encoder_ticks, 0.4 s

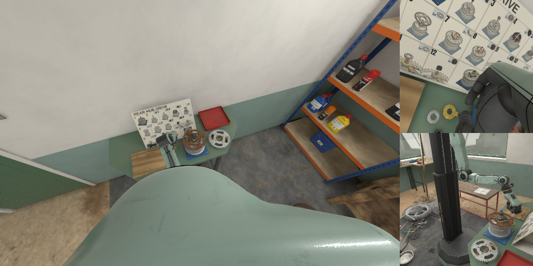R joints -11 5 92 -14 -68 26, 592 74 104, -9 1 -100, 97 -23 -9, 4, tips 23 39 129, 24 73 131, 8 52 89, -14 48 80. Torso joints 826. Base. Head -14 58. Camera 97 -16 993, 52 -13 -84, -24 -97 0
1921,2107,3093,1886,1270,2347,4,23,39,129,24,73,131,8,52,89,-14,48,80,826,0,0,2048,1890,2704

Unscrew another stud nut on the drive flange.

2036,2136,3115,2104,1253,1939,4,23,39,129,24,73,131,8,52,89,-14,48,80,826,0,0,2048,1890,2704
